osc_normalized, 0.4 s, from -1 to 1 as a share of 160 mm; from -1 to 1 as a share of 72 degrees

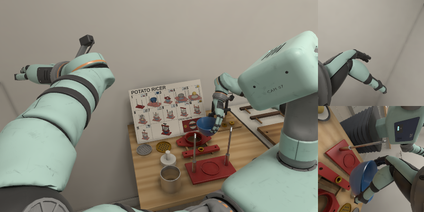R 454 -204 188, 26 41 -87, -84 54 -1, 81, tips 13 -18 99, 18 91 102, 4 92 105. L 487 364 576, 92 -13 -36, -21 -96 -20, 81, tips 13 10 103, 18 -89 104, 3 -89 105. Base. Camera -83 376 745, 75 -44 -50, -54 -84 -7

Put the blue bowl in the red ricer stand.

[-0.277, 0.267, -0.288, 0.008, -0.003, 0.383, -1.00, 0.000, 0.000, 0.000, 0.000, 0.000, 0.000, 0.000, 0.000, 0.000, 0.000, 0.003, -0.001, 0.000, 0.000, 0.000, -1.00, 0.000, 0.000, 0.000, 0.000, 0.000, 0.000, 0.000, 0.000, 0.000, 0.000, 0.000, 0.000]
